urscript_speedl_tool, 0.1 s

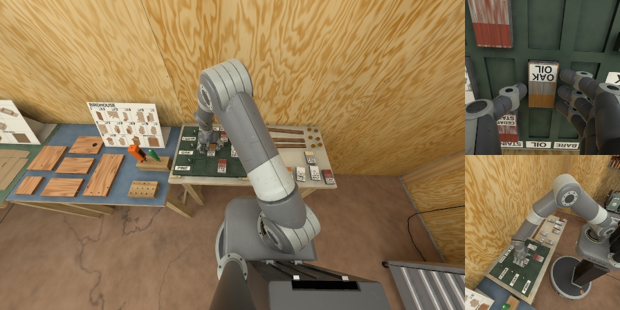R -134 822 524, -1 100 0, -100 -1 3, 52, tips 0 -39 176, 30 36 178, 0 36 178, -30 36 178. Base. Camera 879, 0 87 50, 100 0 0

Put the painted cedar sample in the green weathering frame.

speedl(in_tool([0.014, -0.082, -0.112, 0.00, 0.00, 0.00]), a=5)
rq_move(166)
set_thumb([0.000, 0.000, 0.000])
set_index([0.000, 0.000, 0.000])
set_middle([0.000, 0.000, 0.000])
set_ring([0.000, 0.000, 0.000])
set_base([0.000, 0.000, 0.00])
